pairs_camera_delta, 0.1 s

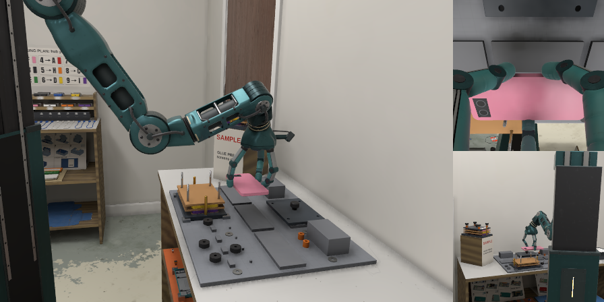R 84 80 986, -3 97 24, -25 23 -94, 68, tips 0 -26 152, 22 13 153, -65 38 154. Base. Camera 425, 3 -97 -24

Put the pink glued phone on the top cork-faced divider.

position x=-41 y=-16 z=+16 rotation rx=-0.1 ry=-0.1 rz=+0.3 grip=-15 thumb thumb_x=+0 thumb_y=+1 thumb_z=+0 index index_x=+0 index_y=+0 index_z=+0 middle middle_x=+7 middle_y=-4 middle_z=+2 | base forward=+0 left=+0 turn_left=+0.0
